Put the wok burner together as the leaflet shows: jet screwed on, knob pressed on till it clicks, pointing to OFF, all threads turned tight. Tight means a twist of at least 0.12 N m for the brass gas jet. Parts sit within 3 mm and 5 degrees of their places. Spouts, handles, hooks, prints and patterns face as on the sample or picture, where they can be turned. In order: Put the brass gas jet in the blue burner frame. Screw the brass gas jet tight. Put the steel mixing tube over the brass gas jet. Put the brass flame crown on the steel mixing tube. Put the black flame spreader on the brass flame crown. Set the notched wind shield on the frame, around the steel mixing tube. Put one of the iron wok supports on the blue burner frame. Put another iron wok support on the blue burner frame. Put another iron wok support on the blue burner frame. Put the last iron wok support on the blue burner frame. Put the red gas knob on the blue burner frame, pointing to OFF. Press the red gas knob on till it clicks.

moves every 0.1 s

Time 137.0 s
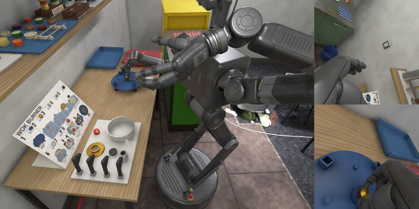C542 R437704557501600500418501557012t515528624i515565625m507545563r490542556l478542551e532675541 L494554353408516536529463589096t515512623i521394624m504394625r487393622l472396602e615562335

R500499500499442500500t499499500
R500500500499442500500
R499500500499444500500
R499500500499444500500t500499500m500500502r500500501l500499501e488468526
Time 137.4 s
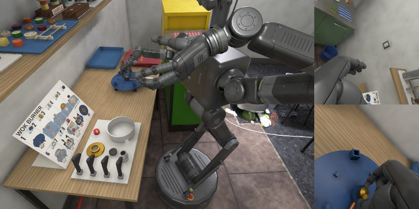C542 R437704557502600501401502483014t514527624i515567626m507545563r490542556l478542551e537660556 L494554353408516536529463589096t515512623i521394624m504394625r487393622l472396602e615562335

R499500500499445500500m500499503r500499502
R500500499498443500500
R500499499499443500500m500500502r500500502l500500501
R499498499499441500500t501500500m500500502r500500502l501499504
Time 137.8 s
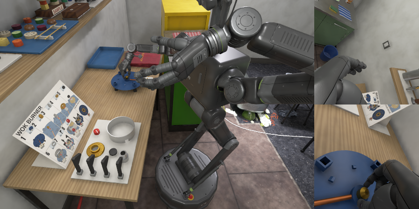C542 R437705557501600501440501420014t514527624i515567626m507544566r490541558l478541552e525651562 L494554353408516536529463589096t515512623i521394624m504394625r487393622l472396602e615562335

R499499499499443500500i500501500m499501503
R499498499499459500500t501499500m499501504r500500502l500500503
R500498499500481500500r500500502l500500502
R501499499500495500500m500500502
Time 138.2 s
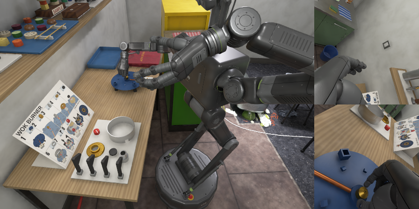C542 R437704557501600500483500401016t515526624i515568626m506545570r490541561l478540556e510645562 L493554353408516536529463589096t515512623i521394624m504394625r487393622l472396602e615562335

R501499499m500500502r500500502l500500502
Rm500500502r500500502
Rt500505500i500494500m500499504r500499504l501499503
Rt500504499i500495499m500499503l501499502
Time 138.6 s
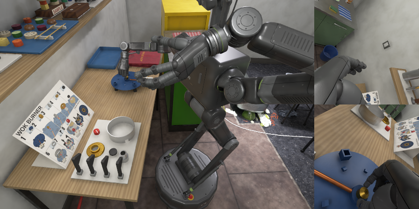C542 R437704557501600500483500401012t515528624i515566626m506544573r490540565l478540559e509646562 L494554353408516536529463589096t515512623i521394624m504394625r487393622l472396602e615562335

Rt500501500i500498500
Rt500502499i500497499
Rt500508498i501491498m500500498r500501499l500500499
Rt501513497i502486496m500500497r500500497l500500497
R500499498501509500500t501514497i502486496m500500497l501500497
R499499498501530500500m500500497r500500497
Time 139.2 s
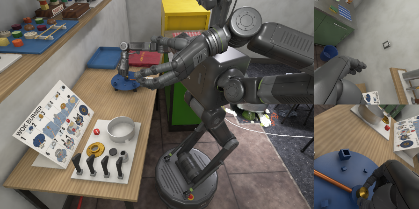C542 R437705557501600500480501402009t515529624i515562625m506543571r490540563l479539557e510646562 L493554353408516536529463589096t515512623i521394624m504394625r487393622l472396602e615562335

R500499499501550500500t501514496m500500497r500500497l501501498
R500499500500558500500t502515496m500500497l500500498
R500499499500558501500t503514496i502489496m500500497r500500497l500500498e549520491
R499499499501557501500t504512497m500500497l500500498e540526483
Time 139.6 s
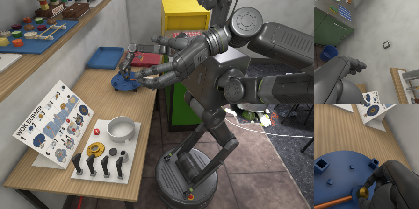C542 R437705557502600500427501432008t514529624i515562625m506543568r491540560l479540555e529653561 L494554353408516536529463589096t515512623i521394624m504394625r487393622l472396602e615562335

R499499499501555500500i502489497m500500497r500501497l500501498
R499499498501555500500t504513496i502487496m500500497l500501498e520529476
R499499498501556500500t503513496r499501498l500501498
R499499497501558500500m500501498r499501499
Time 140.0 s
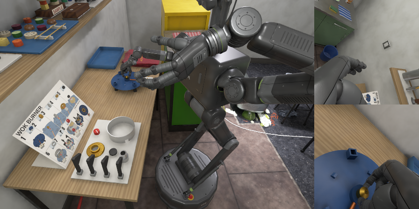C542 R437705557501600500400501509008t515530624i516563625m506543564r490541557l479541552e538664552 L494554353408516536529463589096t515512623i521394624m504394625r487393622l472396602e615562335

R499499497501560500500l500501499
R499499498501562500500m500501499r500502499
R498499498501562500500
R498498497501546500500
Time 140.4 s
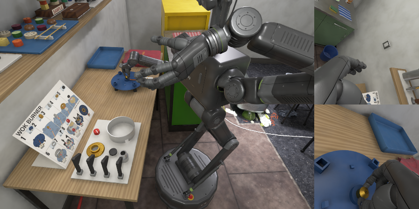C542 R437705557500600500439500579009t515530624i516562625m507545563r490543556l478542551e529678537 L494554353408516536529463589096t515512623i521394624m504394625r487393622l472396602e615562335

R498498497501523499500
hold
hold
hold
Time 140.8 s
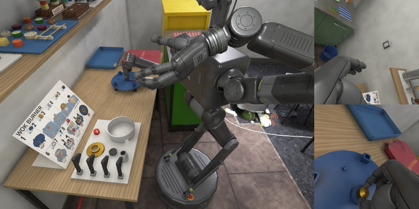C542 R438705557500600500456500590009t514530624i516563625m507545563r490543556l478542551e524680533 L494554353408516536529464589096t515512623i521394624m504394625r487393622l472396602e615562335

R499499498500492499500t503509498i501491498
R499499498500482499500t500502500i500498500
R499500498500465499500t500499500i500501500
R499500499499451500500t499498500
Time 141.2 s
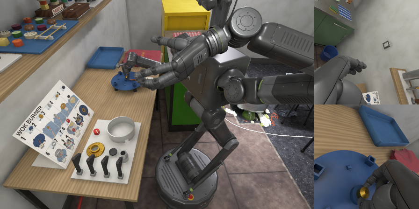C542 R437705557501600501436500577011t514529624i515565626m507545563r490543556l478542551e529678537 L494554353408516536529463589096t515512623i521394624m504394625r487393622l472396602e615562335

R500500499499444500500i501501499
R500499500499442500500t500498500
R500500500499442500500i500501500
R499499500499444500500t500499500
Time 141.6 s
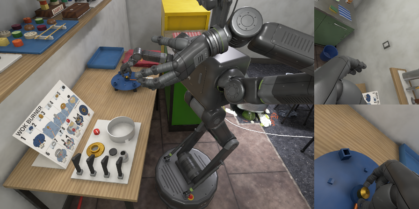C542 R438705557502600501401502511014t514527624i516566625m507545563r490543556l478542551e538664552 L494554353408516536529463589096t515512623i521394624m504394625r487393622l472396602e615562335

R499499500499446500500
R499499500499446500500e478477518
R499500500499445500500m500499504r500500503l501498502
R499499498499444500500t501499500i500501500m500498507r500499504l501497503
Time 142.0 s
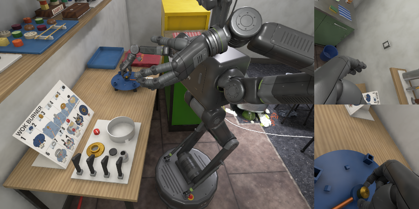C542 R437705557502600501419502441014t514527624i516567625m507544564r490543557l478541551e530653561 L494554353408516536529463589096t515512623i521394624m504394625r487393622l472396602e615562335

R499499498499442500500m500499508r500497505l500498505
R500499498499442500500m500500504r500498505
R499498499499457500500m500500502r500500504l500500503
R500497500500479500500m500500502r500501503
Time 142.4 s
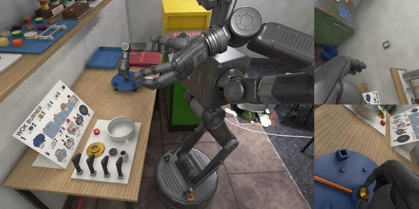C542 R437705557501600500479501402015t515526624i516568625m507543571r490540563l478539557e511646562 L493554353408516536529463589096t515512623i521394624m504394625r487393622l472396602e615562335

R501499499500494500500r500500502l501500502
R501499499m500500502r500500502
Rm500500502l500500502
Rt500503501i499496500m500501502r500499501
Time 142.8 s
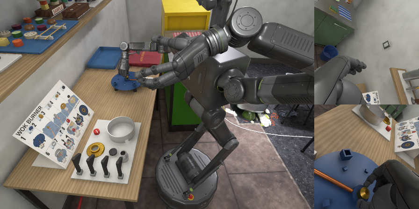C542 R438705557501600500484500401014t515526624i516568625m507543573r490541565l479539559e510646562 L494554353408516536529463589096t515512623i521394624m504394625r487393622l472396602e615562335

Rt500504500i500495500r500499501l500500501
Rt500504500i500495500
Rt500505500i501494500
Rt501510497i502489497m500500499r500500499l500500499
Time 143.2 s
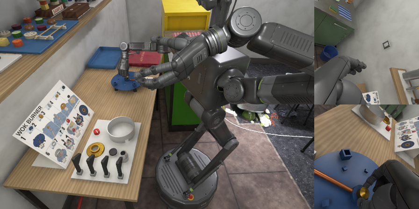C542 R437705557501600500484500401010t515529625i515563626m507544574r490540566l479539560e510646562 L494554353408516536529463589096t515512623i521394624m504394625r487393622l472396602e615562335

Rt502524491i504476490m500500497r500500497l501500498
Rt504536483i507465481l501500497
Rt504537483i507465481m500500497r500500497
Rt504537482i507464481m500500497r500500497l501500497
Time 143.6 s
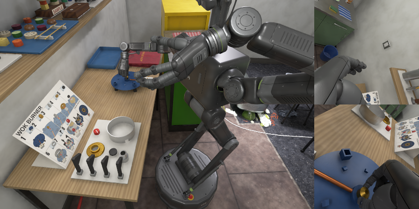C542 R437705557501600500484500401007t515531624i515562625m507544571r490540563l479539557e510646562 L493554353408516536529463589096t515512623i521394624m504394625r487393622l472396602e615562335

Rm500500497r500500497
Rm500500497r500500497l500500498
Rm500500497r500500497l500500498
R500499499500504500500
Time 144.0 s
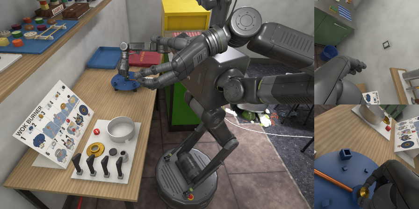C542 R437705557501600500483500401007t515531624i516562625m507544567r491540559l479539554e510646562 L494554353408516536529463589096t515512623i521394624m504394625r487393622l472396602e615562335

R500499499501514500500t505537482m500500497r500501498l500501498
R500499499501524500500
R500498499501529500500m500500497r499501498
R499498499500530500500
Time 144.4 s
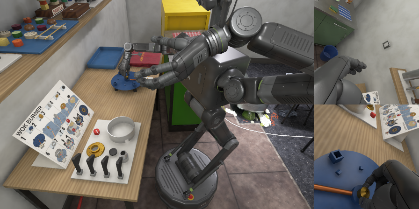C542 R438705557501600500454501411007t512531624i516562625m507544564r490541557l479540552e517649562 L494554353408516536529463589096t515512623i521394624m504394625r487393622l472396602e615562335

R499498499501531500500t509536483m500501498r499501499l500501499e529507499
R499498499501531500500
R499498499501530500500
R500498499501530500500t508537482r500502499l500501499
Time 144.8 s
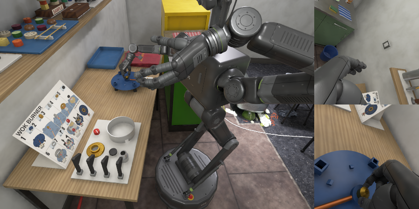C542 R437705557501600500422501438007t514531624i516562625m507545563r490541557l478541551e528652561 L493554353408516536529463589096t515512623i521394624m504394625r487393622l472396602e615562335

R500498499501530500500
R500498499501531500500
R500498498500531500500
R500498498500531500500
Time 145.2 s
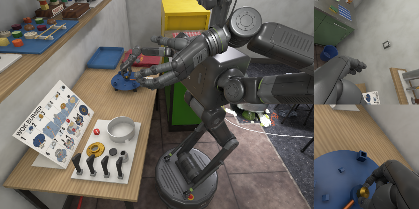C542 R437705557501600500403501475007t514531624i516562625m507545563r490543556l478542550e536655560 L494554353408516536529463589096t515512623i521394624m504394625r487393622l472396602e615562335

R500498498500531500500
R500498498501531500500
R500498498501530499500
R500498498501531499500
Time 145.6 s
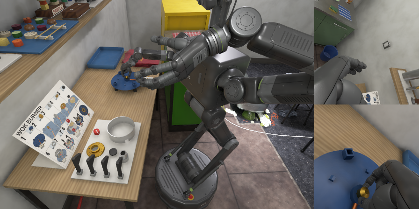C542 R437705557500600500401500516007t514531624i516562625m507545563r490543556l478542550e539661555 L493554353408516536529463589096t515512623i521394624m504394625r487393622l472396602e615562335

R500498498500531499500
R500498498500527500500
R499498498500517499500t509537482i507464481
hold
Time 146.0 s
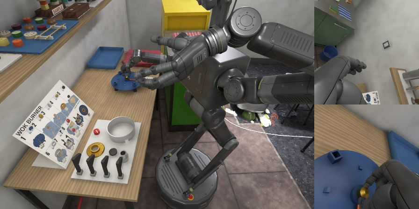C542 R437705557500600500411500545007t514531624i516562625m507545562r490543556l478542550e537668549 L493554353408516536529463589096t515512623i521394624m504394625r487393622l472396602e615562335

hold
R500498499500512500500
R500498498500524500500
R500498498501531499500
